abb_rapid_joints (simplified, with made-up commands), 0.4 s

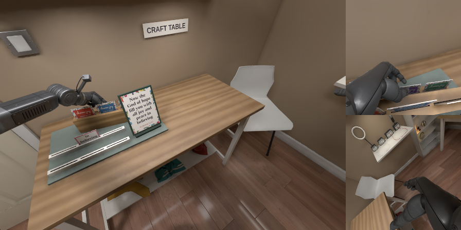R joints 5 123 27 136 -101 76 2, 429 -315 352, 84 25 -47, 4 -91 -42, 96, tips 15 -12 123, 21 106 124, 4 106 125, -13 107 122, -28 104 102. L joints 95 73 -101 80 80 -34 68, 595 491 97, 33 -45 -83, -75 -66 7, 4, tips 15 -33 124, 16 -59 125, 7 -44 65, -10 -41 57, -22 -41 52. Torso joints 242. Base. Camera 119 20 536, 72 17 -67, 22 -98 -2
T_ROB_R: MoveAbsJ [4.9,123.2,26.7,136.4,-100.7,75.5,2.2], v10, fine, tool0;
T_ROB_R: g_MoveTo 96.0;
T_ROB_R: Set_thumb [14.9,-12.0,123.1];
T_ROB_R: Set_index [21.1,105.6,124.2];
T_ROB_R: Set_middle [3.9,106.3,125.3];
T_ROB_R: Set_ring [-12.6,106.7,121.6];
T_ROB_R: Set_little [-28.2,104.4,102.2];
T_ROB_L: MoveAbsJ [95.2,73.5,-101.4,80.1,80.2,-34.3,67.7], v10, fine, tool0;
T_ROB_L: g_MoveTo 3.6;
T_ROB_L: Set_thumb [15.0,-33.0,124.1];
T_ROB_L: Set_index [16.0,-59.2,125.5];
T_ROB_L: Set_middle [6.7,-44.0,64.9];
T_ROB_L: Set_ring [-9.9,-40.9,57.4];
T_ROB_L: Set_little [-22.0,-40.8,51.6];
Set_torso [241.6];
Set_base [0.0,0.0,0.0];

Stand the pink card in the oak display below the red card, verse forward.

T_ROB_L: MoveAbsJ [97.3,72.9,-98.7,77.4,86.5,-38.7,57.5], v80, fine, tool0;
T_ROB_L: g_MoveTo 10.1;
T_ROB_L: Set_thumb [15.0,-28.5,124.0];
T_ROB_L: Set_index [14.9,-64.9,125.5];
T_ROB_L: Set_middle [5.8,-43.4,71.0];
T_ROB_L: Set_ring [-9.9,-40.4,63.4];
T_ROB_L: Set_little [-21.4,-39.5,56.9];
